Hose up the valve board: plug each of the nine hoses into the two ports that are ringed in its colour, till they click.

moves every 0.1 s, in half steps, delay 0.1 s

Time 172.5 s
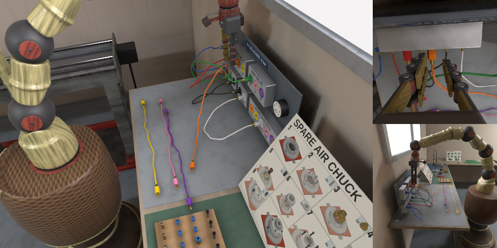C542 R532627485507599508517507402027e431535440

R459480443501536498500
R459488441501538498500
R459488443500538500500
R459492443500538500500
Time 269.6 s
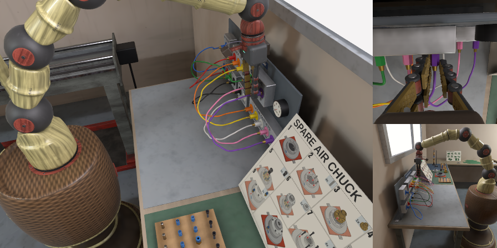C542 R543632435506600502520500402013e439537423

R522488504512500491500
R512492502508500494500
R504494501503502497500
R498496499500502500500
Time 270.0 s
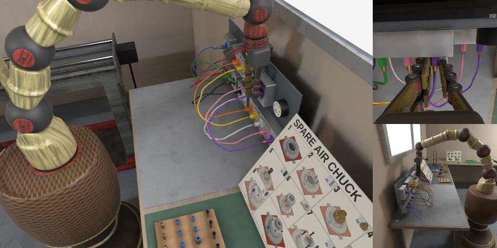C542 R544632435505600508521507402013e440537421

R492498499
R494498500
hold
R496498501
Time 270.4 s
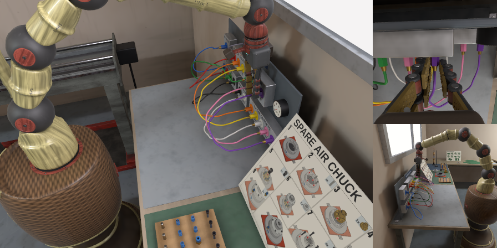C542 R544632435506600508521507402013e439536421

hold
hold
R496498499500500500513
hold
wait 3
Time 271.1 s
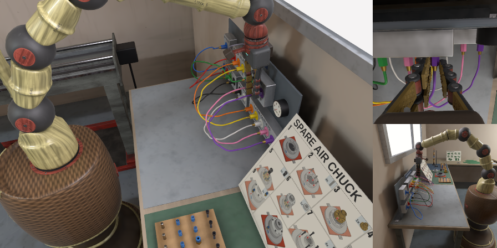C542 R544632435506599508521507402015e438536421

hold
hold
R497496501
R497490501
R496480499
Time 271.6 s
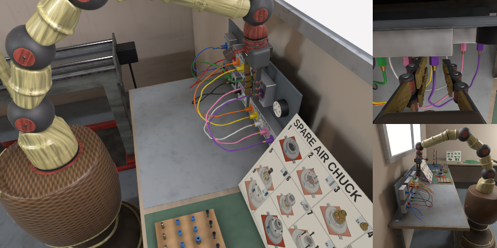C542 R544633435505600508521507402027e438536421

R491466497
R479452495
R460440492
R440434489
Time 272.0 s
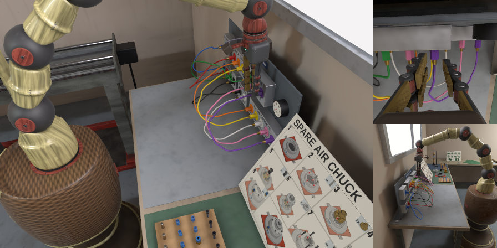C542 R542627435506600508521507402027e435534420

R426436488499500502540
R422438487497500501540
R420442486497500501540
R417442488497500501540
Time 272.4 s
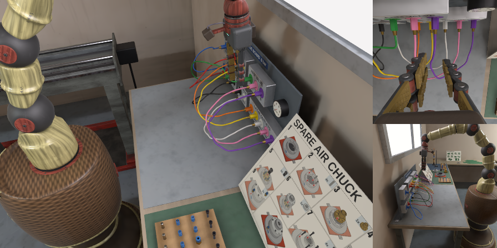C542 R528613432506600508521506402027e421524419

R422446487496500501540
R430450488496500501540
R446460491497500501533
R466470494
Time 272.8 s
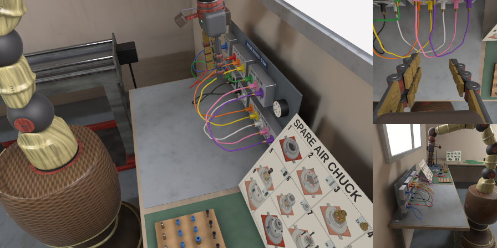C542 R512602429507600505521504402055e403517417

R482482496
hold
hold
hold
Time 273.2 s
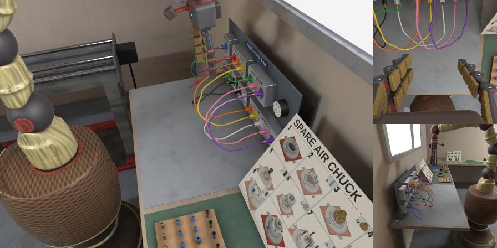C542 R507598428506600505521503402079e399515417

hold
hold
hold
hold
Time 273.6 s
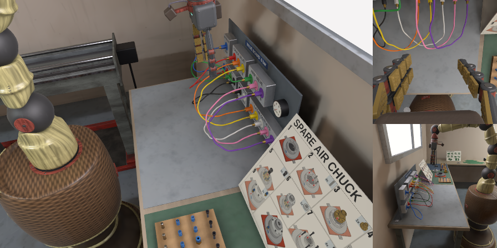C542 R507598428506600505521503402079e399515417

hold
hold
hold
hold
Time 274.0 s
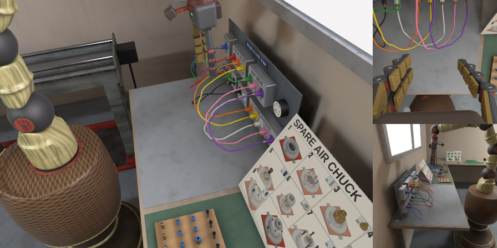C542 R507598428506600505521503402079e399515417

done
